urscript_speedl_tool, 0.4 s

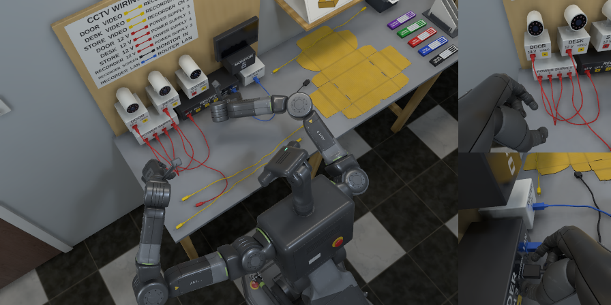R -52 1401 982, -36 71 61, 91 13 38, 20, tips 14 23 124, 15 72 126, 6 43 74, -10 39 65, -21 39 58. L -242 1191 538, 31 88 35, 75 0 -67, 17, tips 15 -25 124, 15 -70 125, 6 -43 74, -10 -40 66, -21 -39 59. Base. Camera 2246, -3 89 45, 100 3 0

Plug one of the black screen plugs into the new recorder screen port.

speedl(in_tool([-0.009, 0.003, -0.028, 0.00, 0.00, 0.00]), a=5) # right
rq_move(212) # right
set_thumb([-0.001, 0.012, -0.002]) # right
set_index([0.002, -0.016, -0.004]) # right
set_middle([0.000, 0.000, 0.000]) # right
set_ring([0.000, 0.002, 0.001]) # right
set_little([-0.001, 0.000, 0.002]) # right
speedl(in_tool([0.000, 0.000, 0.000, 0.00, 0.00, 0.00]), a=5) # left
rq_move(211) # left
set_thumb([0.000, 0.000, 0.000]) # left
set_index([0.000, 0.000, 0.000]) # left
set_middle([0.000, 0.000, 0.000]) # left
set_ring([0.000, 0.000, 0.000]) # left
set_little([0.000, 0.000, 0.000]) # left
set_base([0.000, 0.000, 0.000])
